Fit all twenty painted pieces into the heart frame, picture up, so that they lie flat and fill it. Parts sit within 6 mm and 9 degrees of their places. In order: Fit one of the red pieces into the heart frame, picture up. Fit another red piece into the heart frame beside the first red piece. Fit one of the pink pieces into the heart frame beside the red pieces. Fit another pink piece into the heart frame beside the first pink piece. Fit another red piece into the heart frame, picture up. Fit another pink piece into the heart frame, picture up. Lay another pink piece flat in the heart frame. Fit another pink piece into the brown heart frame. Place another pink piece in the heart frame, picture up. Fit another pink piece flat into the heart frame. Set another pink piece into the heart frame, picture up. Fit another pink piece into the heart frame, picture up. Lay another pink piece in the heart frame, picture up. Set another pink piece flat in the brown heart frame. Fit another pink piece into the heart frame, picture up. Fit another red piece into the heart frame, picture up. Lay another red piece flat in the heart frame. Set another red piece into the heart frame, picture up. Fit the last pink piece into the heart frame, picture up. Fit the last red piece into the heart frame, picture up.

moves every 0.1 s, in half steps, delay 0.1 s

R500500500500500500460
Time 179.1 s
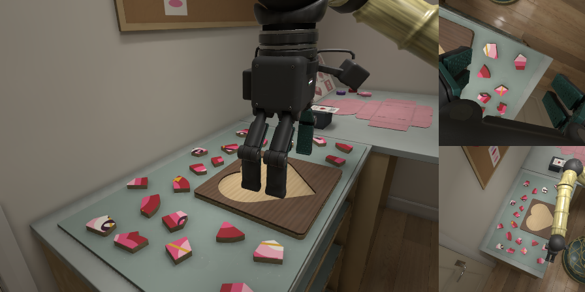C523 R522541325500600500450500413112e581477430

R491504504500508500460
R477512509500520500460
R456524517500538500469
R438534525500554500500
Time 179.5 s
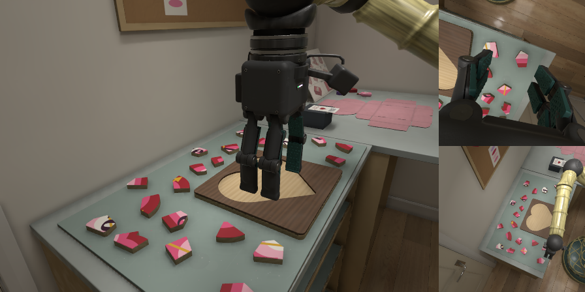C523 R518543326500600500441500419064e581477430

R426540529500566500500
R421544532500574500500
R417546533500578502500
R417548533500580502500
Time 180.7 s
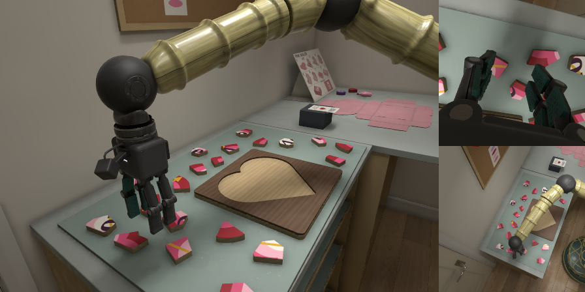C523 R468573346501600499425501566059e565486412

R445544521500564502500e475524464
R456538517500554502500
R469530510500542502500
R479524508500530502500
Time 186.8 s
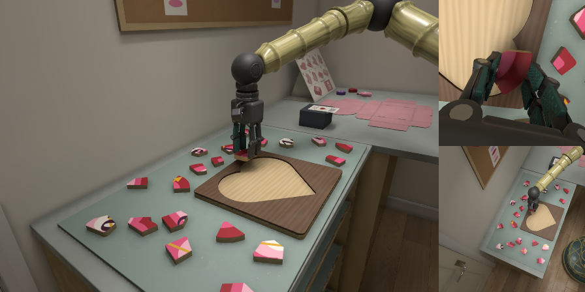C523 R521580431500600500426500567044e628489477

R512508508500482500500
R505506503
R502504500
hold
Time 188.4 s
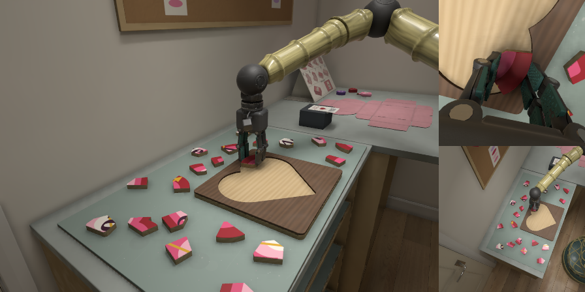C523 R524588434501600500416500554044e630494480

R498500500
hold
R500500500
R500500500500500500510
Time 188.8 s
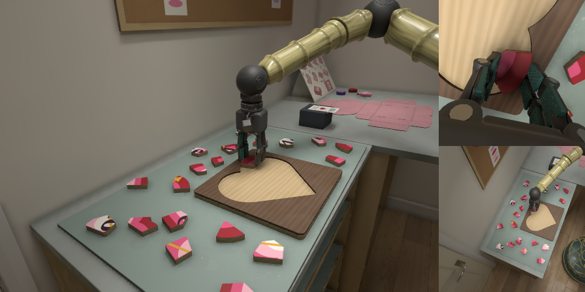C523 R524588434501600500416500554044e629494480

R500500500500500500507
hold
hold
R500498498
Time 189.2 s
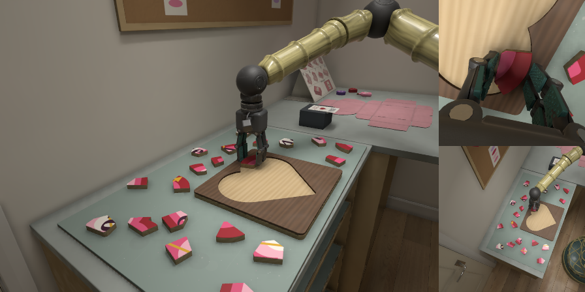C523 R524589434501600500416500554052e630494480

R500488498
R495478497
R475476485500494500500
R449482469500484500500
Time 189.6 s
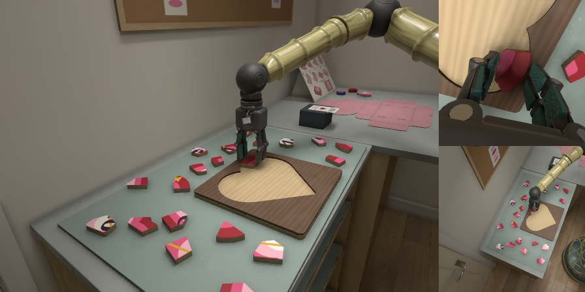C523 R524586434500600500416500554051e630493480

R426490458500476500500
R413496452500468500503
R408498447500462500500
R408500447500458500500
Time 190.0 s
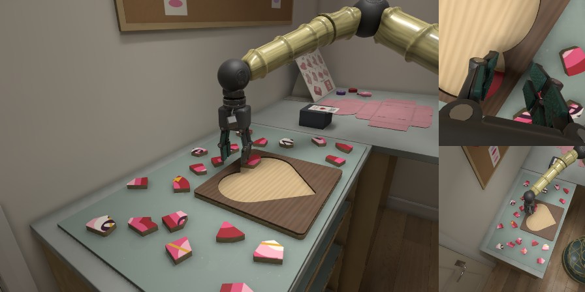C523 R509583426501600500408501539051e615494473

R408500447500458502500
R410500449500458502500
R419500453500458502500
R429502459500462502500
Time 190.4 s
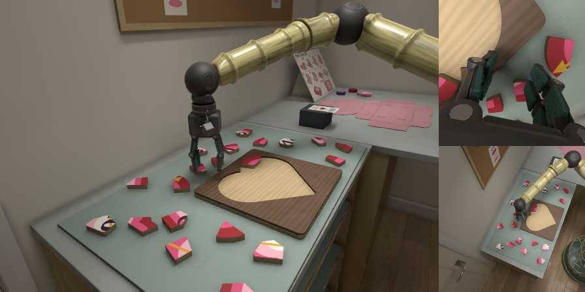C523 R489583415501600500400501508054e596498462

R441506469500470502500
R452510473500474502500
R467512480500480502500
R481514487500486502500
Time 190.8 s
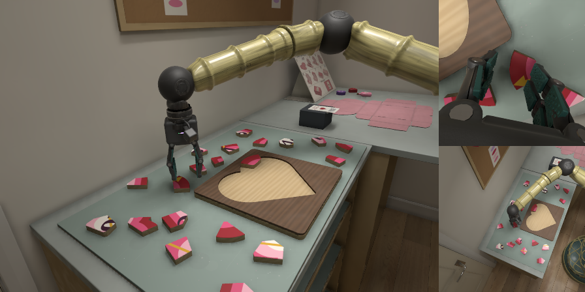C523 R475585407501600500401501483054e584503454

R491512494500492502500
R496508499500496500500
hold
R500502500
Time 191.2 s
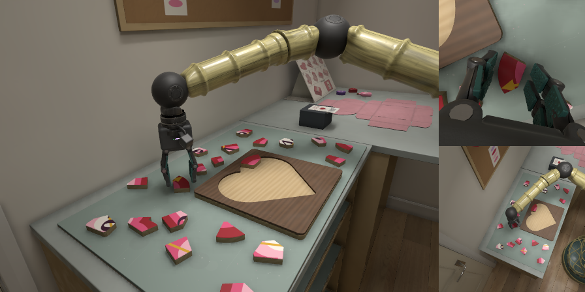C523 R472587405501600500403501476054e581506452

hold
hold
R502508500
R502516500
R500518500
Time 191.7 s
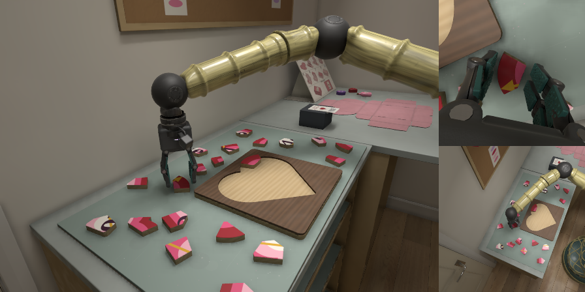C523 R472588405501600500403501476054e581506452

R500514500
R500508500
R500504500500500500481
hold
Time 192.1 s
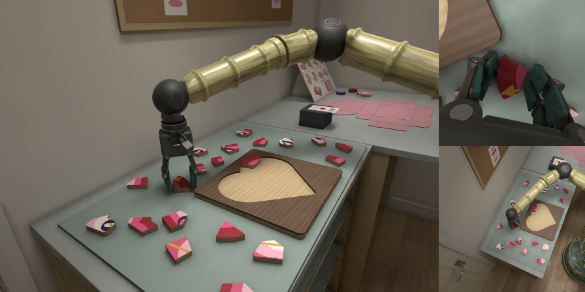C523 R472591405501600500403501476054e580508452

hold
hold
R500498500500500500490
R500486500500500500490
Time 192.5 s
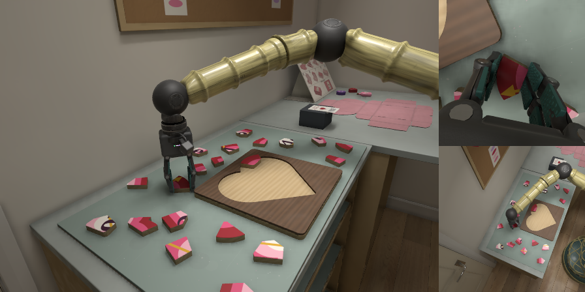C523 R472592405501600500403501476043e580508452

R504470499
R520454506500496502500
R542448516500490500500
R574462532500482500500
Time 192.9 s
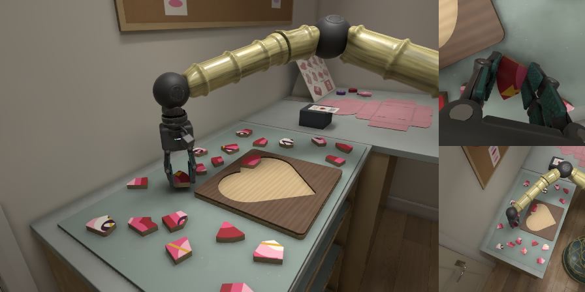C523 R474586406500600500403500475043e583505454

R600480543500478500500
R616492548498474498500
R620496549497470496500
R618500550499470496500
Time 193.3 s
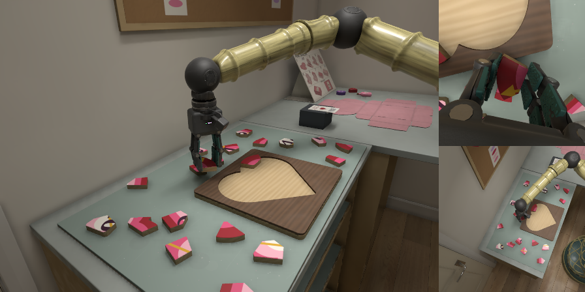C523 R494580415499600500408499460043e601500467

R616500548500470498500
R611500545500470498500
R602500543502470498500
R587502536502472498500
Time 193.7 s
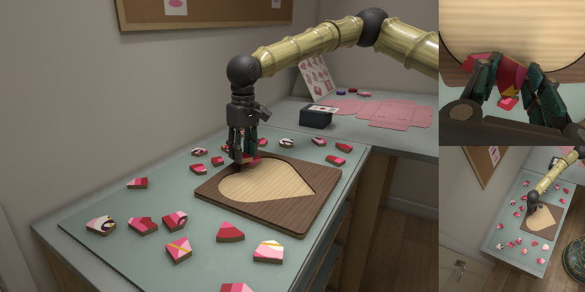C523 R519580425499600500420499440043e625501481

R575504530500474498500
R562504526500478498500
R551504522500480498500
R535508513500486498500
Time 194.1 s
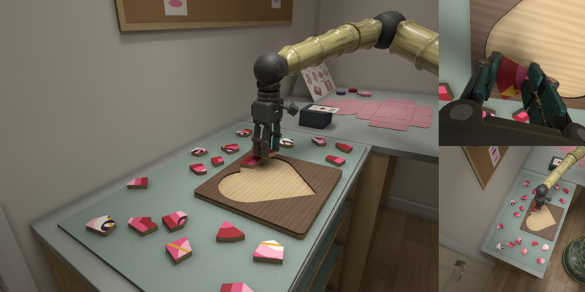C523 R535581432499600500432500427043e642504488

R524510507500490498500
R513510504
R505506503502498500500
hold
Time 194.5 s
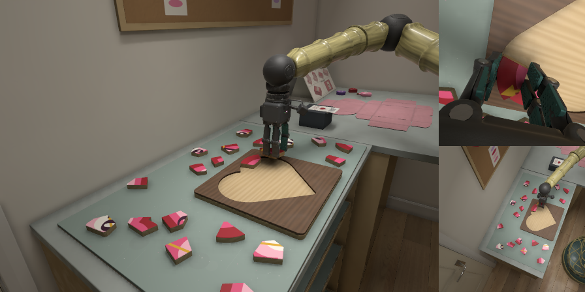C523 R543583435500600500440500420043e648506490

R500500498
hold
R500500500
hold
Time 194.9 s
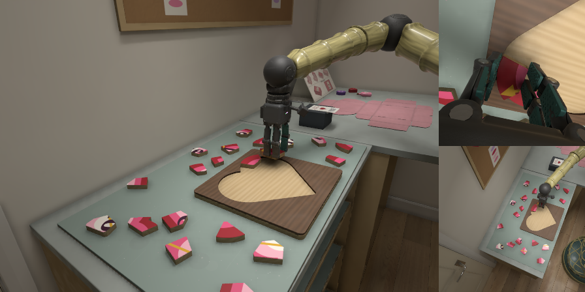C523 R543583435500600501440501420043e648506490

R500506500
R498512498
R498516498
R498516498
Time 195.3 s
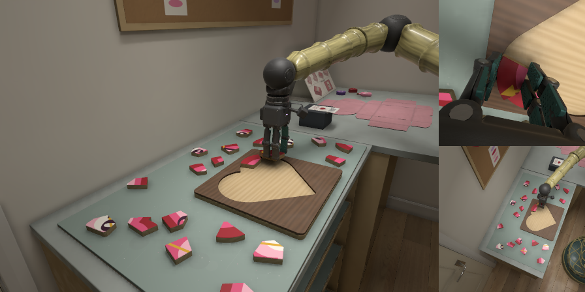C523 R542585435500600501440501420043e648506490

R498514498
R498510500
R500508502
R500506502
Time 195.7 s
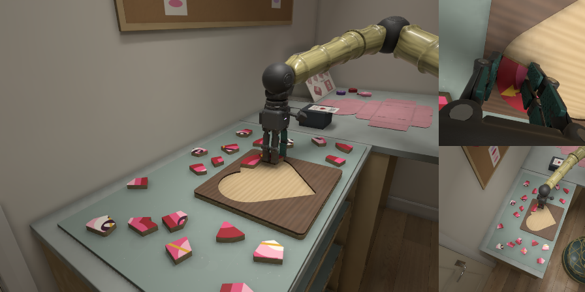C523 R542588435500600501440501420043e647507491

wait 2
R500500500
hold
R500500500500500500510
R500500500500500500507
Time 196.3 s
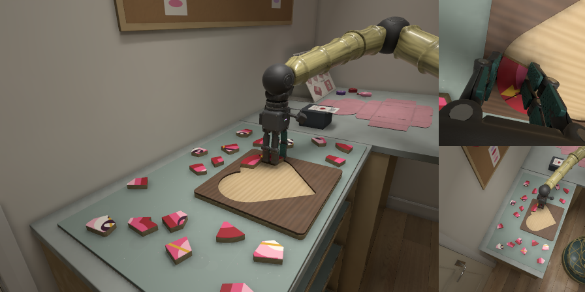C523 R542589436500600500440500420043e647508491

hold
hold
R500498498
R500488498
R497478495
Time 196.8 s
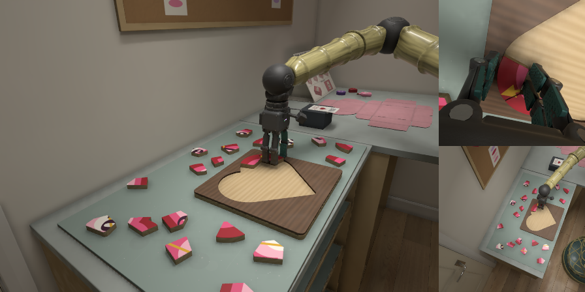C523 R542589436500600500440500420050e647508491

R483478475500504500500
R465482450500506500500
R449488429500508500500
R438494416500512500505
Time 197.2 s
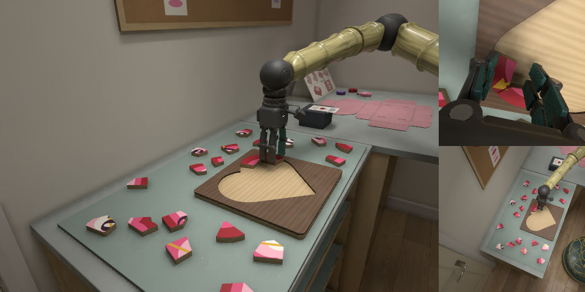C523 R540585432500600500439500421050e642505488

R435498411500516500500
R435500411500516500500e403486454
R437500411500516500500e409492455
R435500409498516502500e410490447
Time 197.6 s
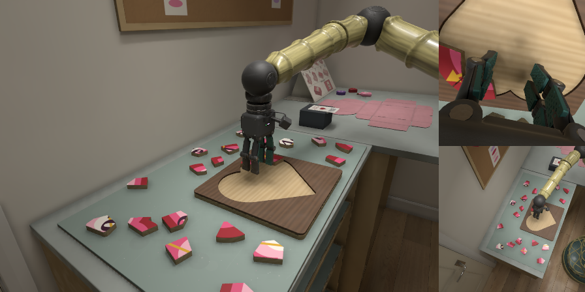C523 R525584412501600501430501429055e621500479

R435498411498516502500e413488442
R435498409500516500500
R435500411500516500500
R437502411498518502500
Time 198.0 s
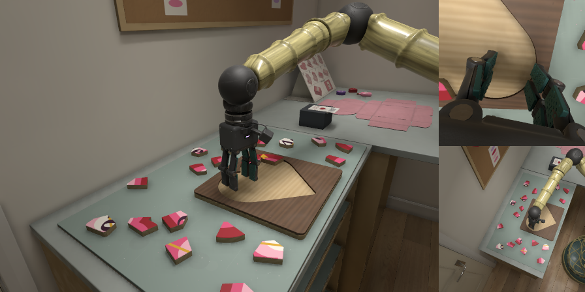C523 R510583392501600500422501438055e601497466

R438498413498516502500
R436498413500516502500
R436500413500516502500
R438500414500516502500
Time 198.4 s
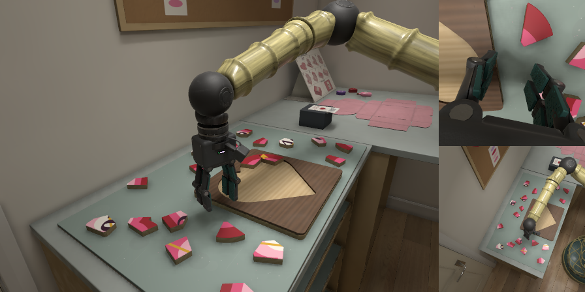C523 R498584374501600500415501447055e583496450

R444500425500516502500
R452500434498514502500
R461504447498512502500
R469508459500510502500
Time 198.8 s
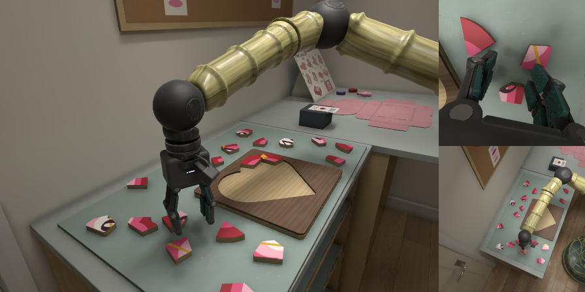C523 R484584355501600500409501459055e571498434

R478512470500508500500
R486514480
R494514491498502502500
R499510496500502502500
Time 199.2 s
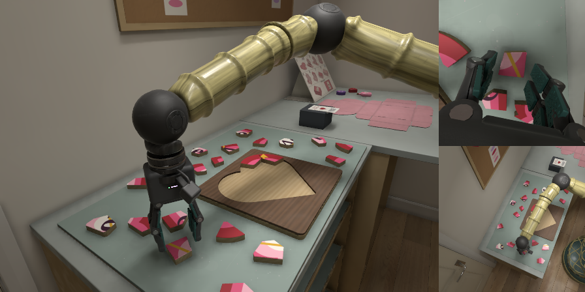C523 R479586348501600500407501464055e565500427

R500504500
hold
hold
hold
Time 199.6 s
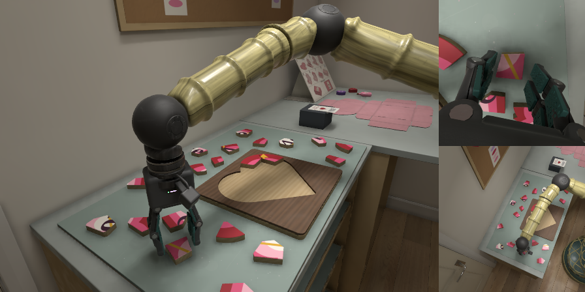C523 R478588347500600500406500465055e565500426

R500508498
R500516498
R500518500
R500514502
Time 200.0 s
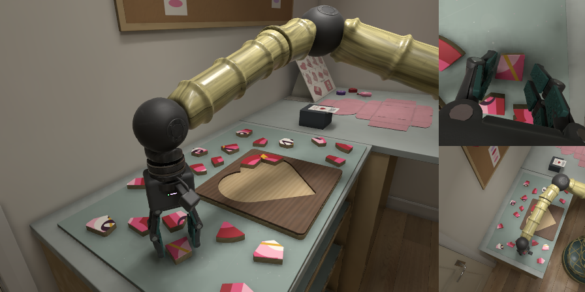C523 R478589347500600500406500465055e564501426

R502510500
R502504500500500500482
R500500500
hold
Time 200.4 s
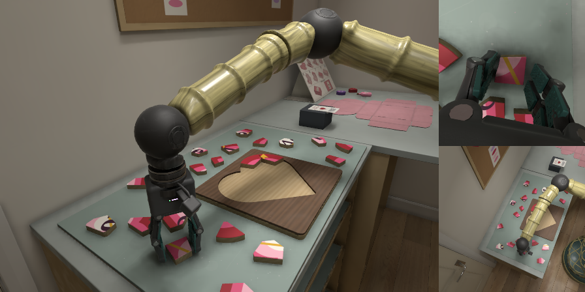C523 R478592347500600500406500465054e564502426

hold
R500498498500500500490
R500486500500500500490
R502472502
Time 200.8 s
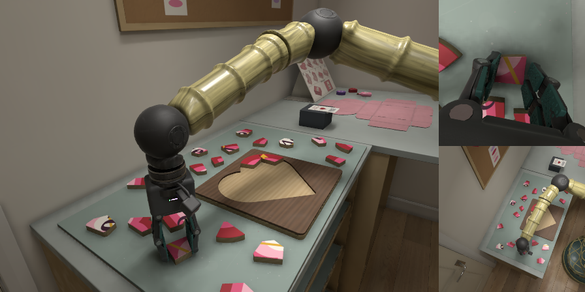C523 R478592347500600500406500465045e564502426

R511454516500506500500
R525446534500514502500
R543458561500522502500
R557476582502528502500
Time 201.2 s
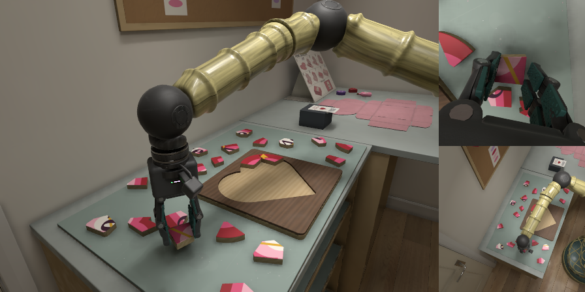C523 R481583351499600501405500470045e568497430

R564492593502534502500e573462571
R568498595502536502500e575466569
R568498596502538502500e579470568
R566500597502540502500
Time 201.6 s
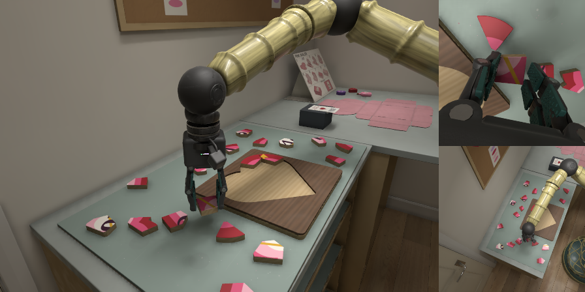C523 R494580370497600502400497494045e584489445

R566502597500540502500
R568500595501538504500
R568498595503538504500
R566498595503538504500
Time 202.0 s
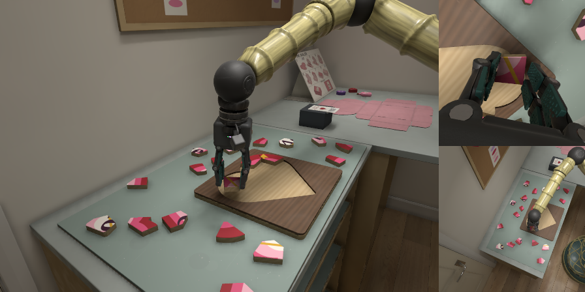C523 R509580392495600504403494524045e603484459

R563500589500538502500
R560500586500538502500
R554500577501536504500
R546500566501534504500
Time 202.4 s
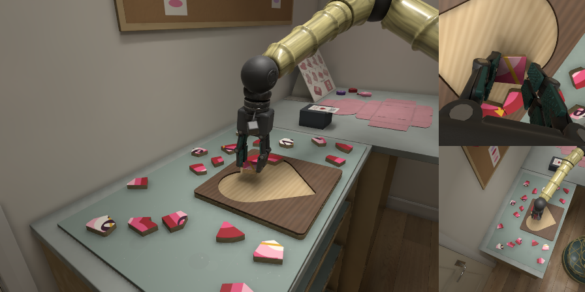C523 R523580412494600506414491551045e622482470

R537502554503528504500
R529506545502522502500
R523508532500518502500
R515508522500512502500
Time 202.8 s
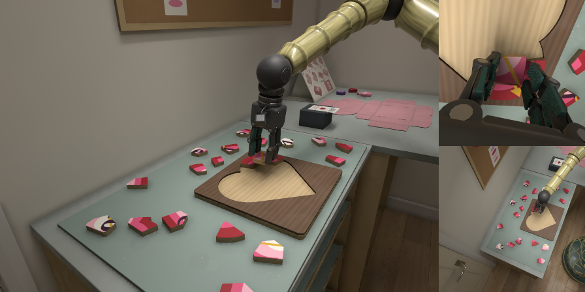C523 R532581425492599508428489568045e635482476

R508508511500506500500
R503506504500504500500
R500504500
hold
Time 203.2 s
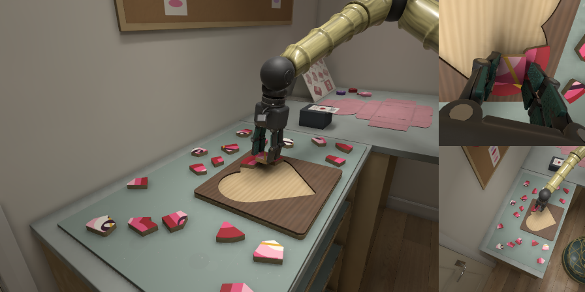C523 R534582428492599509432488573045e638483477

hold
R500506500
R502510500500498498500
R502512500
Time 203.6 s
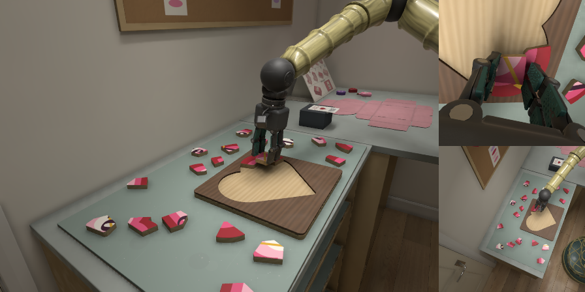C523 R534584428492599509432488573045e638483477

R500512500
R500510500
R498508500
R498508500
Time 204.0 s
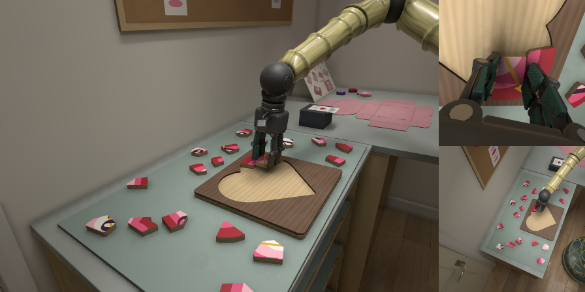C523 R534586428493599508432489572045e637484478

R498508502
R498506502
R498504500
R500502500
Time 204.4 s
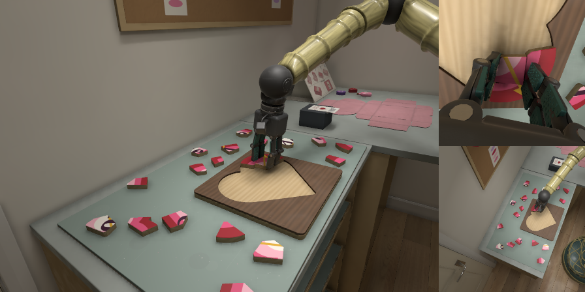C523 R534588429493599508432489572045e636485478

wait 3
R500500498500500500510
R500500498500500500508
hold
R500500500
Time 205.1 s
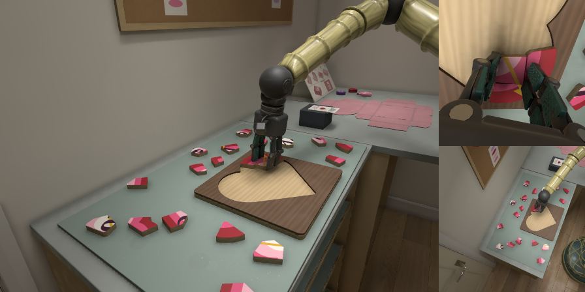C523 R534588429492599508432489572045e636485478

hold
hold
R500494500
R500484498
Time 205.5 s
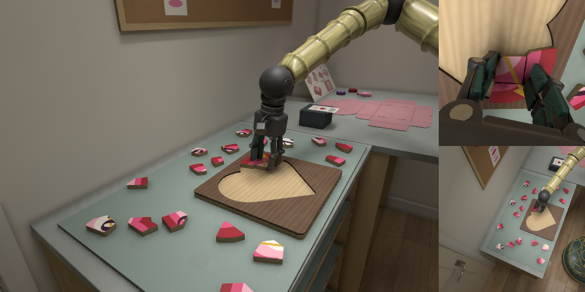C523 R534588429493599508432489572053e636485478

R485478507
R462480524
R433488542500502498500
R407496555497502496500
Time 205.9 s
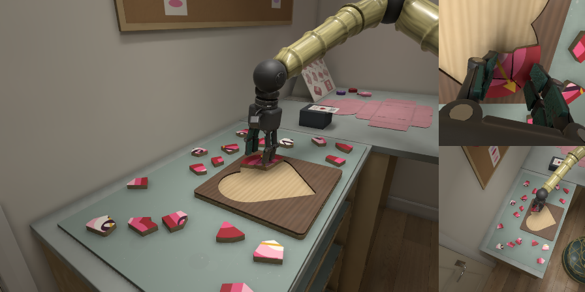C523 R528584432493599508432489572053e635484477

R394500562495502497506
R393500564495502497500
R396500564497502496500
R402500558498502498500
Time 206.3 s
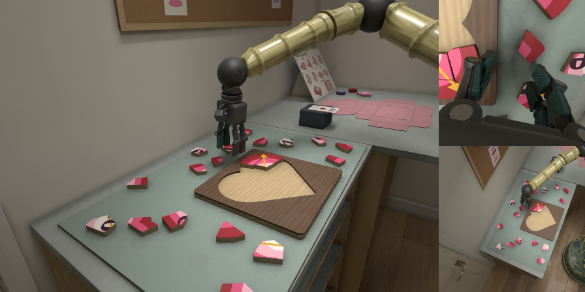C523 R506584446497600504433494574059e621490475

R413500552498502498500
R425500546498502498500
R436502537498502498500
R447506531498502498500
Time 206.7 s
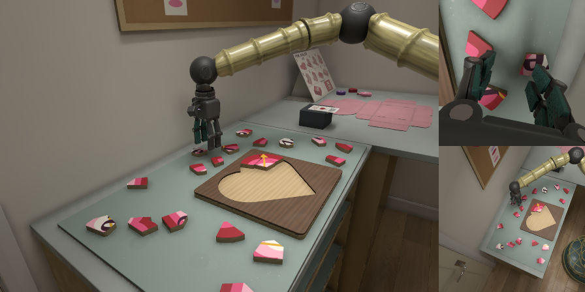C523 R487584457499600501434499575059e606497470

R460512522
R475516515500502500500
R485514509
R495510503
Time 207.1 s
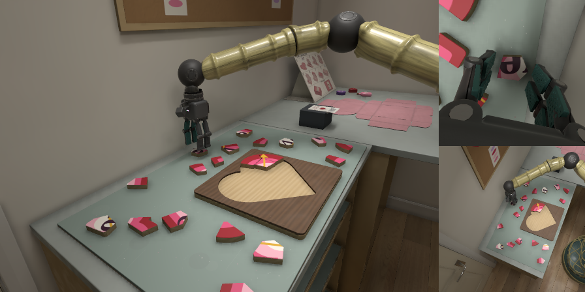C523 R480587462501600500435501576059e598503467

R498504500
R500500500
hold
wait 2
R502508500
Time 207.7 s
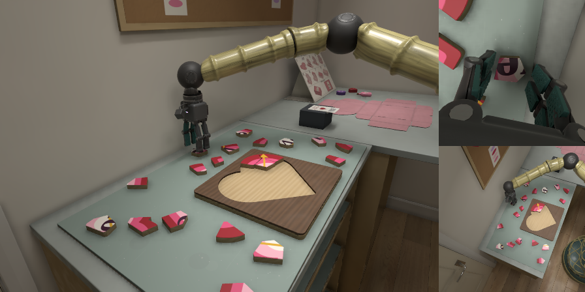C523 R479588462500600500435500576059e597504466

R502516500
R500520500
R500516498
R500510498
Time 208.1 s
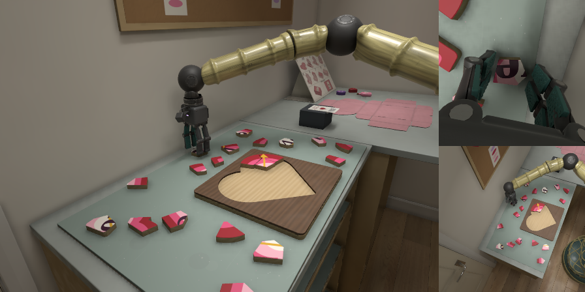C523 R479591462500600500435500576059e597505467

R500504500500500500480
hold
hold
hold
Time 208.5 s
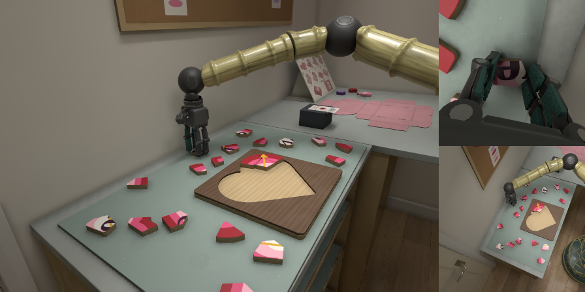C523 R479592462500600500435500576047e597506467

R500498498500500500490
R502486498500500500490
R504470497
R518454486500490500500
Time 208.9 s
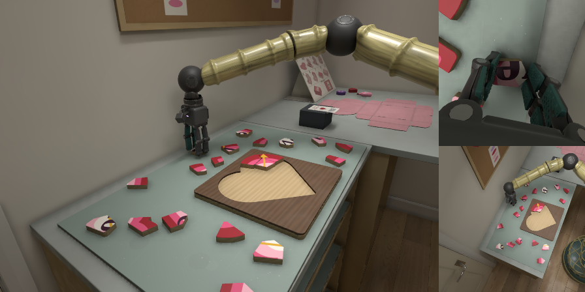C523 R479590462500600500435500576046e597506467

R535448473500478500500
R564458454500464500500
R589478435500452498500
R600492427500444498500
